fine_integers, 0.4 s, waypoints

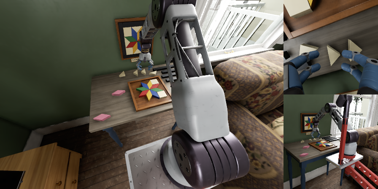R 975 -67 52, 0 0 -100, 31 95 0, 54, tips 19 -35 135, 18 35 135, -18 35 135, -18 -35 135. Camera 305 167 541, 62 -19 -76, -29 -96 0
97549,-6686,5205,-4908,-30995,30,5362,1875,-3492,13483,1842,3470,13478,-1842,3486,13477,-1842,-3521,13479

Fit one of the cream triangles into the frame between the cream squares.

98640,-6489,4742,-2766,-31301,-45,5382,1853,-3441,13394,1842,3484,13526,-1842,3477,13486,-1842,-3511,13488
